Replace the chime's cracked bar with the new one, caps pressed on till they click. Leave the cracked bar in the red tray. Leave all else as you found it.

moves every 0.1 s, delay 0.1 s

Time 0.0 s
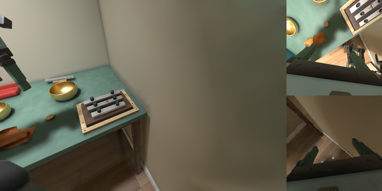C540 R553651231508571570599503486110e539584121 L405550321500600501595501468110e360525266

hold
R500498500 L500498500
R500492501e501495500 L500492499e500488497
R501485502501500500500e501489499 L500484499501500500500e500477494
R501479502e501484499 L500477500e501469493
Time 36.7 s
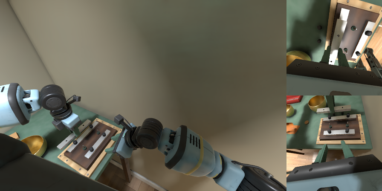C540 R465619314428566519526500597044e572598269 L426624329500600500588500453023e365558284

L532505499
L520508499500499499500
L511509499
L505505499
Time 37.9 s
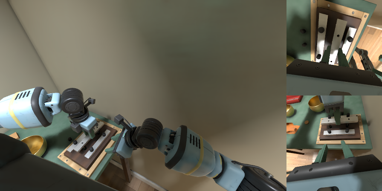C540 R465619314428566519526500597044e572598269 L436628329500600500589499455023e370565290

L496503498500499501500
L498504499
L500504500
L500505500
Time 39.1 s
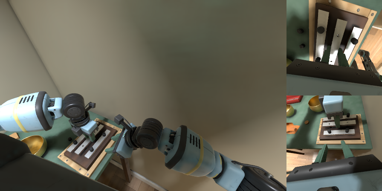C540 R465619314428566519526500597044e572598269 L435634328500600500589500455023e370565290

L500505500
L500504500
L500503500
L500499500
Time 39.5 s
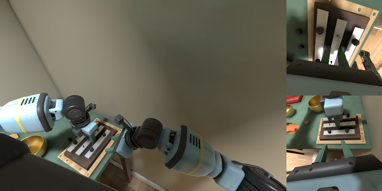C540 R465619314428566519526500597044e572598269 L435635328500600500589500455023e370566290

hold
hold
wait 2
L500500500
L500500500500500500511
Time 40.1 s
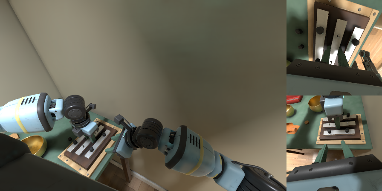C540 R465619314428566519526500597044e572598269 L435635328499600500589500455023e370566290

hold
hold
hold
L500496500
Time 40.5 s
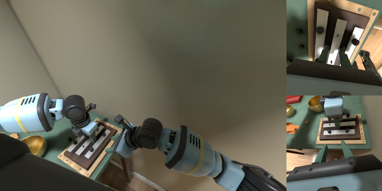C540 R465619314428566519526500597044e572598269 L435635328499600500589500455034e370566290

L500487500
L495479504
L484477511
L474481519
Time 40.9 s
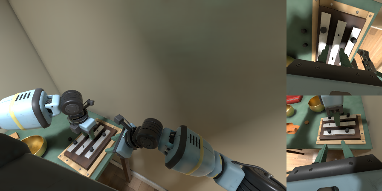C540 R465619314428566519526500597044e572598269 L432627330500600500589500455034e369562289

L466490525
L463499528
L463504528
L468511524
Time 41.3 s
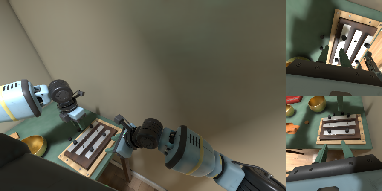C540 R465619314428566519526500597044e572598269 L419625341500600499589500455034e367559286

L477519517
L487522510
L494518504501500500500
L499511501
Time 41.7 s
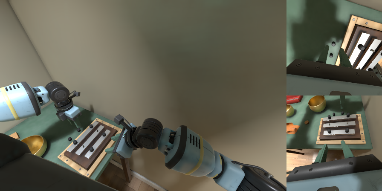C540 R465619314428566519526500597044e572598269 L410634347500600500589500455034e367561286

L500505500
hold
hold
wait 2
L500508500
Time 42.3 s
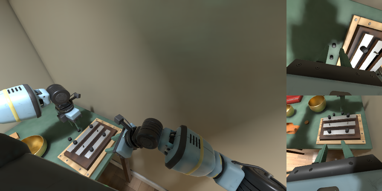C540 R465619314428566519526500597044e572598269 L410635347500600500589500455034e367561286

L500515500
L500518500
L499516500
L499512499
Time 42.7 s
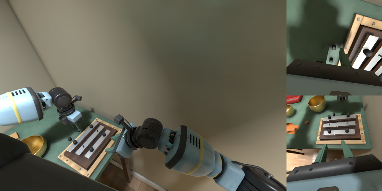C540 R465619314428566519526500597044e572598269 L409641347500600500589500455034e368564287

L500509500
L500505500
hold
hold
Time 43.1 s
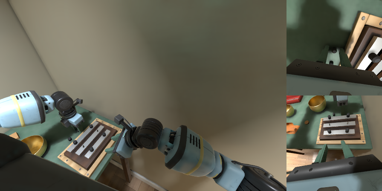C540 R465619314428566519526500597044e572598269 L409644347500600500589500455034e368565287

L500499500500500500466
hold
hold
hold
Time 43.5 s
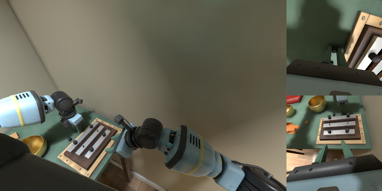C540 R465619314428566519526500597044e572598269 L409644347500600500589500455015e368565287

hold
hold
L500489500
L501476500
L504463499
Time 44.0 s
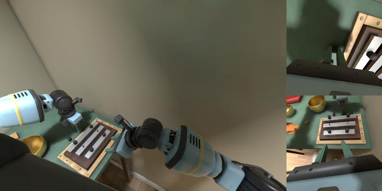C540 R465619314428566519526500597044e572598269 L409639347500600500589500455015e367563287

L510457497
L526465493
L540480489e509504513
L547492487e513510517
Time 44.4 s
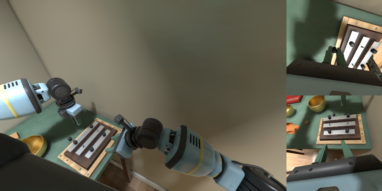C540 R465619314428566519526500597044e572598269 L418625345500600500590500455015e367560287

L547498487e516513519
L540503489
L530505492
L519506495
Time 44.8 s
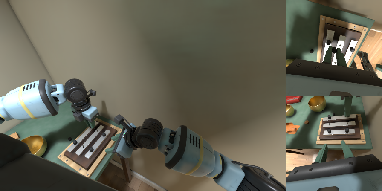C540 R465619314428566519526500597044e572598269 L436625340500600500589500455015e373565294

L511507497
L505505498
hold
hold
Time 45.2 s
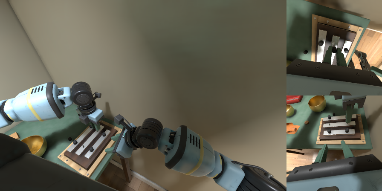C540 R465619314428566519526500597044e572598269 L441627338500600500590500455015e376568297

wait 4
L500501500
L500502500
L500503500
L500504500
L500505500
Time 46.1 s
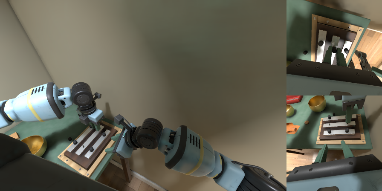C540 R465619314428566519526500597044e572598269 L440628338500600500589500455015e376568297

L500505500
L500505500
L500505500
L500505500
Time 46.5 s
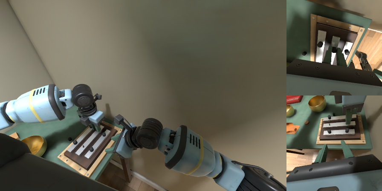C540 R465619314428566519526500597044e572598269 L441630339500600500589500455015e376569297

L500505500
L500505500
L500505500
L500507500
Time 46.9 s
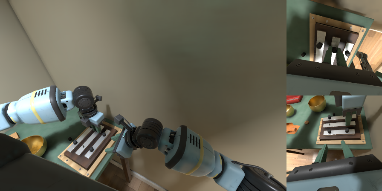C540 R465619314428566519526500597044e572598269 L441632339500600500589500455015e377570297

L500509500
L499511500
L500512499
L500501501
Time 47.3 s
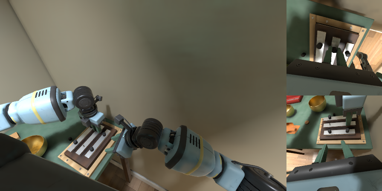C540 R465619314428566519526500597044e572598270 L440632339500600501589500455015e377570297

L500500500
R500499501
hold
hold
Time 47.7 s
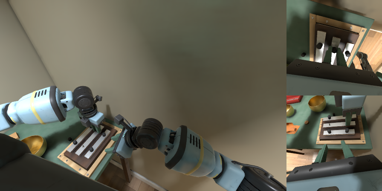C540 R465619314428566519526500597044e572598269 L440632339500600500589501455015e377570297

hold
L500500500500500500519
hold
hold
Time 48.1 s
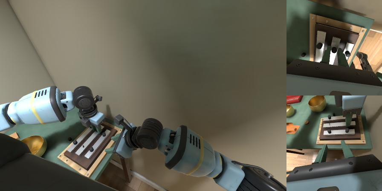C540 R465619314428566519526500597044e572598269 L440632339500600501589501455029e377570297

hold
hold
L499492499
L498481499
L484479498
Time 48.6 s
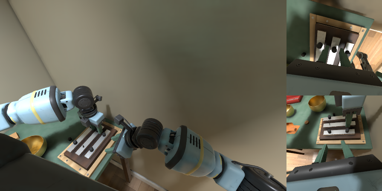C540 R465619314428566519526500597044e572598269 L440631338500600500589501455034e376570296

L465484496
L453491494
L450497493499500500500
L450502494
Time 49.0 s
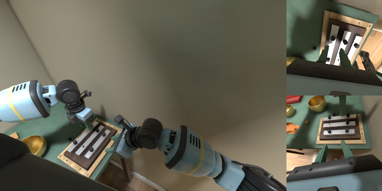C540 R465619314428566519526500597044e572598269 L427624337500600500590501455034e368561288

L451506494
L461515495
L472524496
L485524498
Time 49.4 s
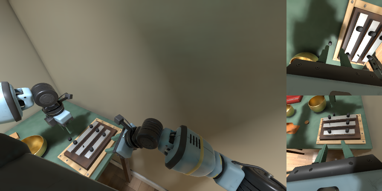C540 R465619314428566519526500597044e572598269 L407627334500600500589500455034e361551277

L494517500
L499510500500500500500
hold
hold
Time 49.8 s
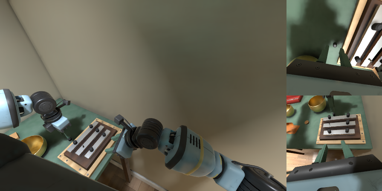C540 R465619314428566519526500597044e572598269 L403635334500600500589500455034e361552276

hold
hold
L502508499
L502516499
L501519499
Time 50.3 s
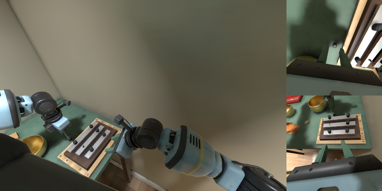C540 R465619314428566519526500597044e572598269 L403637334500600500589500455034e361553277

L500517500
L501513500
L501509500
L500505500
